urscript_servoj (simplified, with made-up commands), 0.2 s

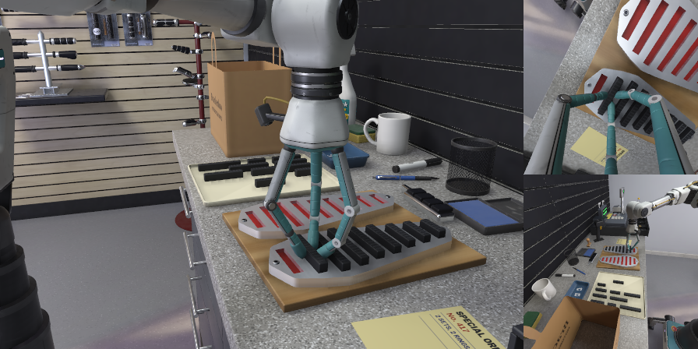R joints 128 57 -124 109 105 -80 35, 569 -330 38, 0 1 -100, 98 19 0, 14, tips 0 -12 199, 12 8 199, -11 8 199. Torso joints 294. Base. Camera 432 -833 323, 13 94 -33, 99 -14 -1
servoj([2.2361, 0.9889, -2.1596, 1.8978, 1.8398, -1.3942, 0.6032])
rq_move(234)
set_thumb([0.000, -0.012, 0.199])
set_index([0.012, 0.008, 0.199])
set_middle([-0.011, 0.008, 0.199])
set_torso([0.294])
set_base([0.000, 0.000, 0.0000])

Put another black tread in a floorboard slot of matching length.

rq_move(254)
set_thumb([0.000, -0.004, 0.196])
set_index([0.008, 0.001, 0.197])
set_middle([-0.008, 0.002, 0.197])
